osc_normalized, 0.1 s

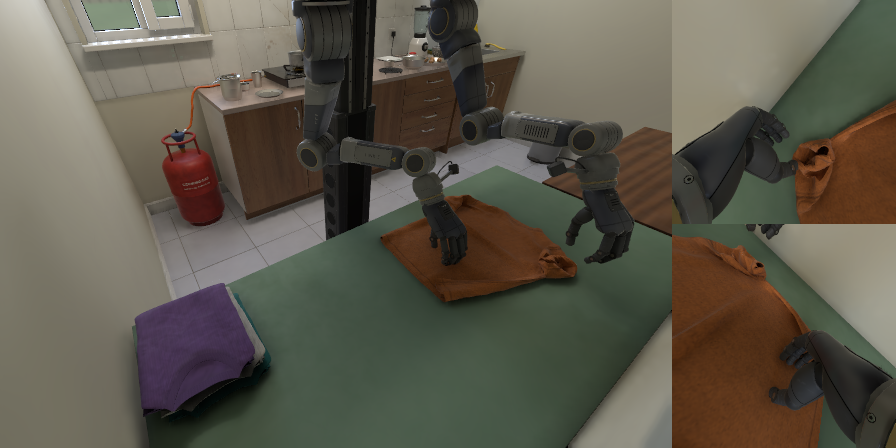R 409 -79 816, 1 0 -100, 100 -3 0, 46, tips 15 16 124, 21 77 125, 4 77 126, -13 78 122, -28 80 109. L 623 98 885, -7 3 -100, -95 31 8, 38, tips 15 -21 125, 21 -73 126, 4 -73 126, -13 -74 122, -28 -76 110. Base. Camera 733 -627 1354, -66 44 -61, 57 82 -2

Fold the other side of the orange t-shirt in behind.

[0.000, 0.000, 0.000, 0.000, 0.000, 0.000, 0.05, 0.000, 0.000, 0.000, 0.000, 0.000, 0.000, 0.000, 0.000, 0.000, 0.000, 0.000, 0.000, 0.000, 0.000, 0.000, -0.023, 0.000, 0.032, -0.008, -0.035, 0.012, 0.18, 0.000, 0.000, 0.000, 0.000, 0.000, 0.000, 0.000, -0.008, 0.000, 0.000, 0.000, 0.000, -0.001, -0.006, 0.000, 0.000, 0.000, 0.000]
